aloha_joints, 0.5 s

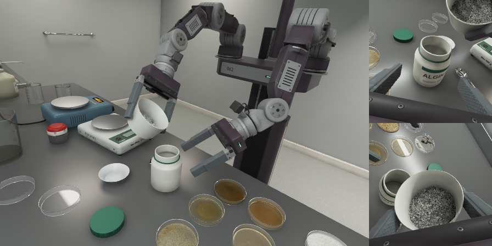R joints -11 71 48 25 22 92, 729 -13 172, 60 28 -75, 79 -27 54, 99. L joints 5 75 81 125 40 24, 660 95 82, 69 -48 -54, -57 -82 0, 110. Torso joints 830. Camera 1044 394 408, -69 -59 -41, -68 73 8
[0.080, 1.302, 1.415, 2.173, 0.705, 0.412, 1.00, -0.197, 1.235, 0.836, 0.429, 0.384, 1.614, 0.90, 0.830]

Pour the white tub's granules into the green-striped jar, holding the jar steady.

[0.080, 1.305, 1.410, 2.171, 0.704, 0.415, 1.00, -0.224, 1.243, 0.824, 0.334, 0.354, 1.705, 0.87, 0.830]
